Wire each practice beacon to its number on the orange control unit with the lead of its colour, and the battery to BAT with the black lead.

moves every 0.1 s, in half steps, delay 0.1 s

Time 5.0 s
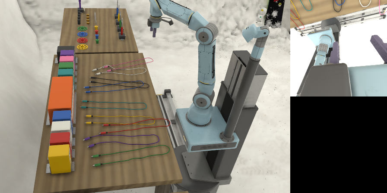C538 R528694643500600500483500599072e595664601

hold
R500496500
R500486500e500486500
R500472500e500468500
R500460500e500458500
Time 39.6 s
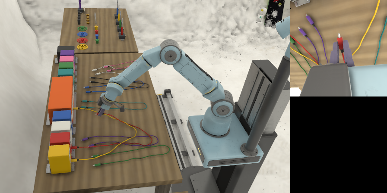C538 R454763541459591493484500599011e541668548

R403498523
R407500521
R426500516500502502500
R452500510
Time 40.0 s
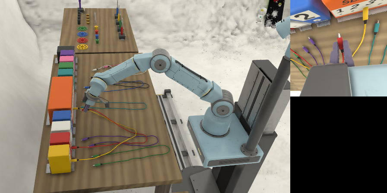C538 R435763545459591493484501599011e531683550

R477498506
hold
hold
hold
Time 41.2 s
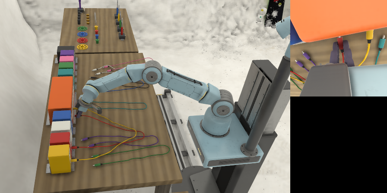C538 R426775545458591494484500599011e524698548

R478500496
R476500496
R480500497
R486500498
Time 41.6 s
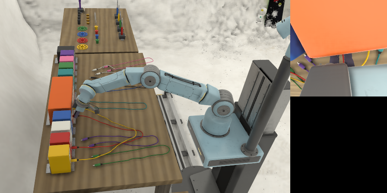C538 R424775545460591494485500599011e522703547

R494500499
R502500500
hold
hold
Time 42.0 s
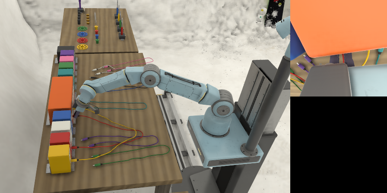C538 R424775545458591494484500599011e523701548

R502500500500500500510
R504500501500500500507
hold
hold
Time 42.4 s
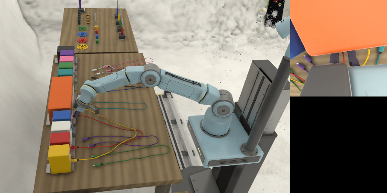C538 R425775545458590494484500599018e523700548

R500498500
R504486499
R512472498
R526456502500498500503
R541448511
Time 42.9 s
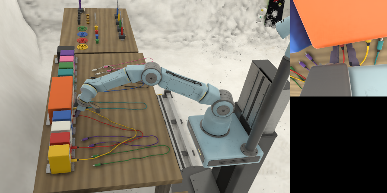C538 R427771545458591494484500599018e525693548

R559460522500498500500
R574482530500496500500
R575496535500494498500
R574498532498494498500
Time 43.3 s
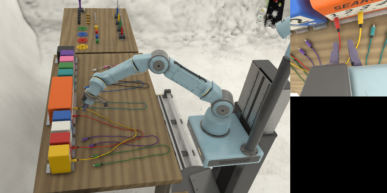C538 R440764550458590493482500598021e535677555

R559500526
R536500518500498500500
R517502507
hold
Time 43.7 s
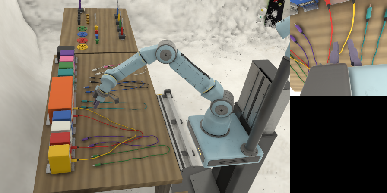C538 R451764555458591491479500598021e540671559

hold
hold
B500496500
B500488500
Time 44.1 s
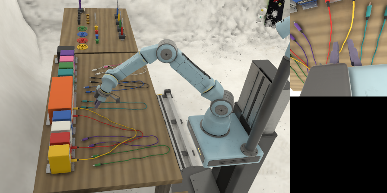C538 R451764555459591491479500598021e540671559

B500475500
B500463500
B500453500
B500446500
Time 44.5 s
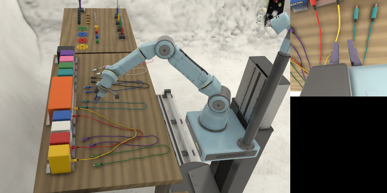C538 R449764570459591491479500598021e537671574

B500442500
B500440500
B500441500
B500444500
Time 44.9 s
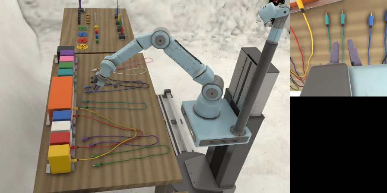C538 R444764595459591491479500598021e533671600

B500451500
B500461500
B500473500
B500486500
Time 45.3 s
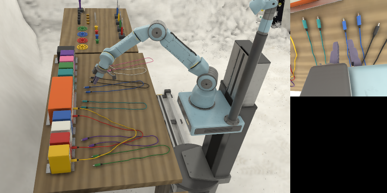C538 R441764614459591491479500598021e530671618

hold
hold
hold
hold
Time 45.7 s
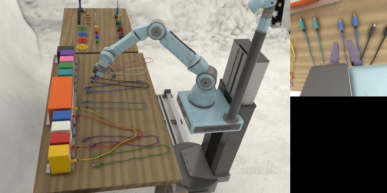C538 R441764614459591491479500598021e530671619

hold
hold
R492518499
R482538497
R470562495
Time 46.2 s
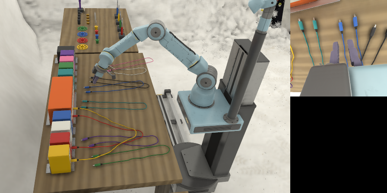C538 R440767614459591491479500598021e529672619

R464574496
R466568497
R474552496
R484532497500502502500
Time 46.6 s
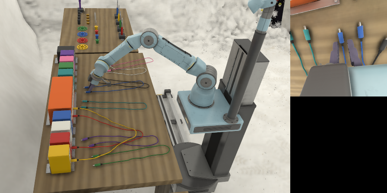C538 R432782613459591491479500598021e519687618

R492520499
hold
hold
R500500500
R500500500500500500479
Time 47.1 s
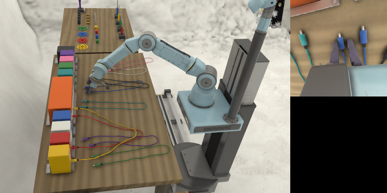C538 R431785613458590491480500598021e518689618

hold
hold
hold
hold
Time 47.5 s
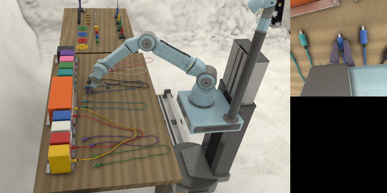C538 R431785613458590491480500598011e518689618

hold
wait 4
R500500498
hold
R500500498
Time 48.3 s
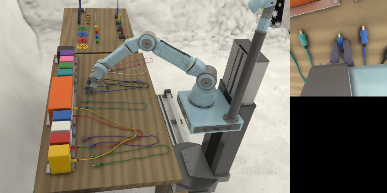C538 R431785612458590491480500598011e518689617

hold
hold
R500480500
R500458500
R501430496
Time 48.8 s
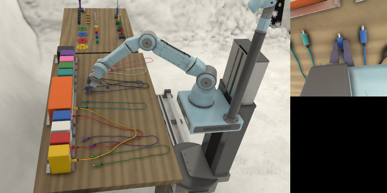C538 R431780612458590491480500598011e520686617

R502418488
R502418462
R503438432
R503468409500502498500
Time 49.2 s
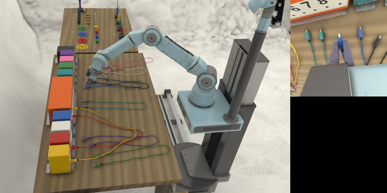C538 R432764604458590491480500598011e524677611

R502488399
R503500395500502500500
R503500395
R505500393500502500500
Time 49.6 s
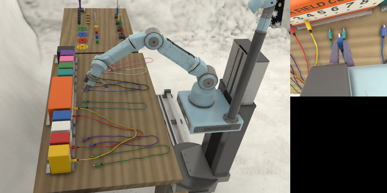C538 R433762581458590492481500598011e524675595

R503502395500502500500
R503500395
R505500395500502500500
R505500391
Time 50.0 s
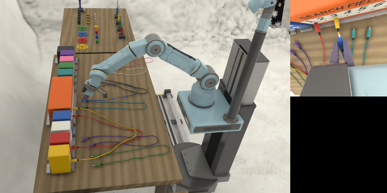C538 R434763558458591492483500599011e525678579

R503500393500502500500
R502500399
R504500401
R503500419500502500500
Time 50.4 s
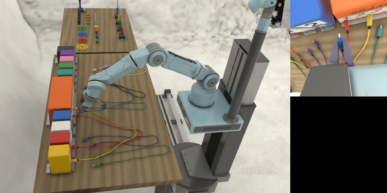C538 R435763535458591493484500599011e527684564

R500500449
R500500474
hold
hold
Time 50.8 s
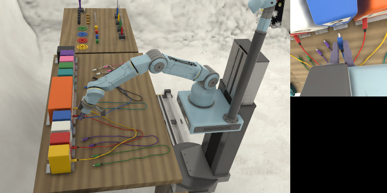C538 R435762528458591493485500599011e527687559

hold
hold
R498520502
R496540501
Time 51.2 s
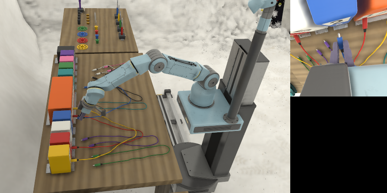C538 R435764528458591493485500599011e527687559

R492556501500498502500
R488556500
R480538499
R474514496
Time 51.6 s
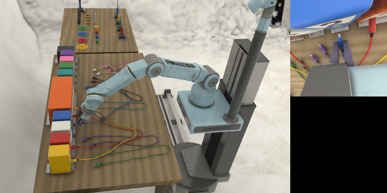C538 R432775528458590493484500599011e523695558

R476502496
R479502494
R476500496
R474500496
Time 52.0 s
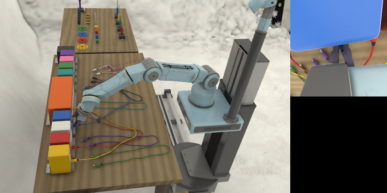C538 R428775527459591493484500599011e521702558

R476500496
hold
R492500499
R500500500
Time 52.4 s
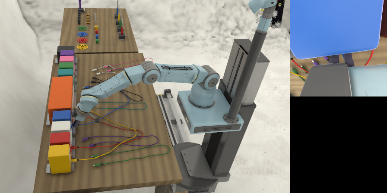C538 R427775527459591493484500599011e520704559

R502500500
hold
hold
R502500500500500500510
R502500500500500500507
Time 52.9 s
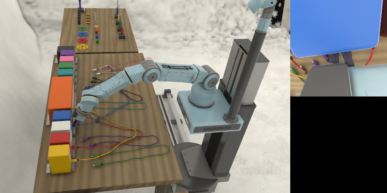C538 R427775527457590493484500599011e521702559

hold
R502500502
R502498502
R508484501
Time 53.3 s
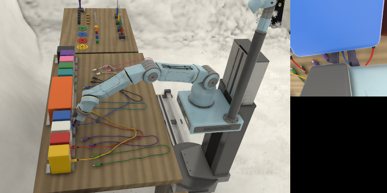C538 R427775527457590492483500599018e521701559

R516466503
R523448520500500500503
R526446541500498498500
R519462572500496498500
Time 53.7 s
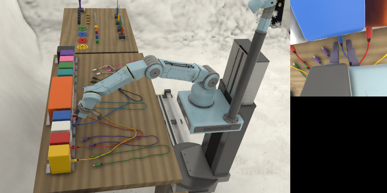C538 R431767530457590493483500599020e525689562

R511488595500494500500
R503502604500492500500
R503500604500492500500
R504500602500494500500
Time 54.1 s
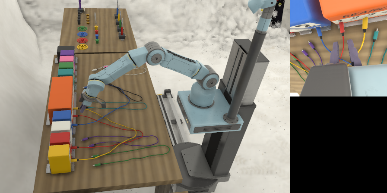C538 R433764550458590490479500598021e525680577

R505500604500494500500
R505500604500494498500
R503500604500494498500
R503502604500494500500
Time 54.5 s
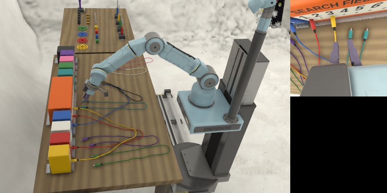C538 R434764573459590489474500597021e524676594

R504502602500494500500
R504500602500494500500
R503500604500494500500
R503500604500492500500
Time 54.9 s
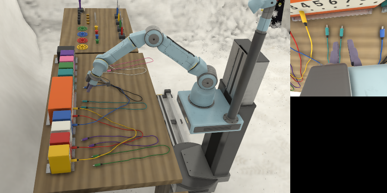C538 R435764596459590487470500595021e525675612

R504500602500492500500
R503502604500494500500
R505502596500494500500
R502500575500496500500
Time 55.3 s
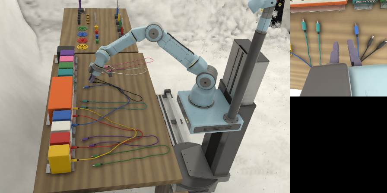C538 R435764619460590485465500594021e527678628

R502500551
R500500522500498500500
R501500506
hold
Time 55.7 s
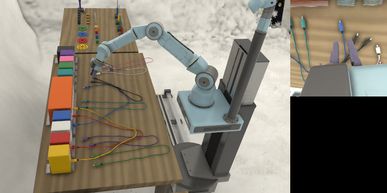C538 R436764628460590484463500593021e528679632

hold
R492516497
R483536493
R473562492500498500500
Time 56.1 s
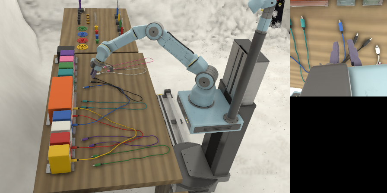C538 R435767628460590484463500593021e526682632

R467574489500496500500
R469568489
R477554490500498500500
R487534496
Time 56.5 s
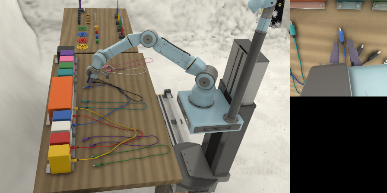C538 R428781625461591483461500592021e519696631

R492520497
hold
hold
hold
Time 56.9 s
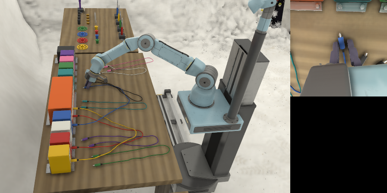C538 R427785625461590483460500592021e518698631

R500500500500500500479
hold
hold
hold
hold
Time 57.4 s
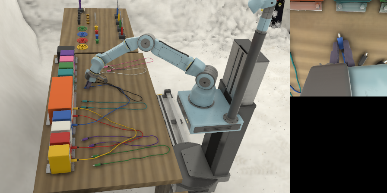C538 R427785625461590483460500592011e518698631

hold
hold
hold
R500482500
R500460500
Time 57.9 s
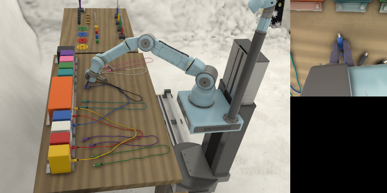C538 R427785625461590483460500592011e518697630

R500430498
R500416490500502500500
R502422462500504500500
R502438436500506500500
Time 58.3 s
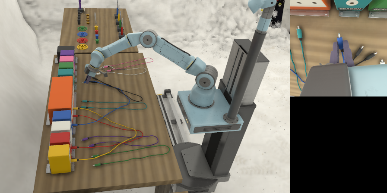C538 R427769623461590483461500592011e522687627

R504464414500508500500
R504486401500510500500
R503500395500510498500
R503502395500510498500
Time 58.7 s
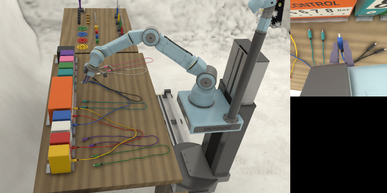C538 R428762603460590486467500595011e522680612

R505500397500512500500
R505498393500512500500
R505500395500510500500
R502500399500510500500
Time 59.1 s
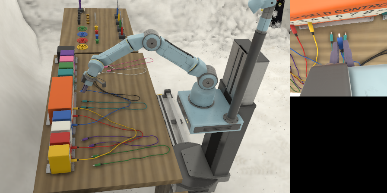C538 R429763580459591489476501597011e522679594

R505500397500510500500
R504500401500510500500
R502500425500508500500
R502500450500506500500
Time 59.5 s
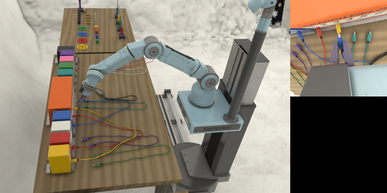C538 R430763561458591492482501598011e523680581

R502500476
R501500492
hold
hold
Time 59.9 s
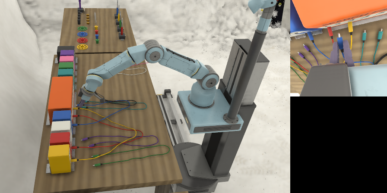C538 R430762554458591493485501599011e524682576

R498520500
R496542501
R492556501
R488554498500498502500
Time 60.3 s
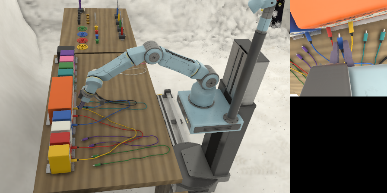C538 R429769554458591493485501599011e521686575

R480536497
R476516496
R476502496
R478500496
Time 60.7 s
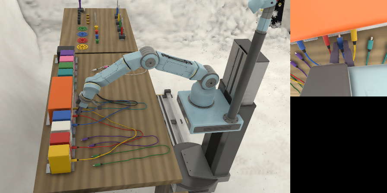C538 R426775553458590492484501599011e518692575

R478500496
R474500496
R476500496
hold
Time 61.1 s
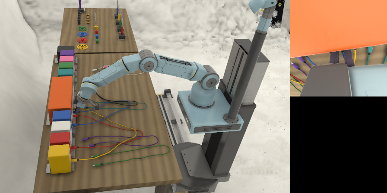C538 R423775553459591493484501599011e516697574

R494500499
R500500500
R502500500
hold
